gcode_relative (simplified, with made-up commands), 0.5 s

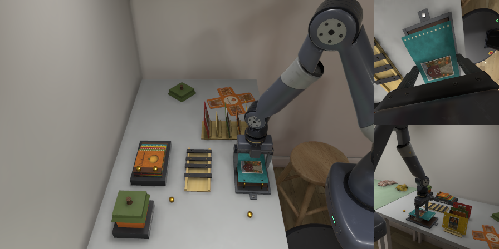R 403 -124 54, 0 0 -100, -100 -9 0, 98. Base. Camera 475 604 869, 15 -74 -66, -99 -16 -5

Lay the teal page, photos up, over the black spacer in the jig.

G91 G1 X-2.1 Y3.0 Z-8.2 A0.0 B0.0 C0.0 S97.3
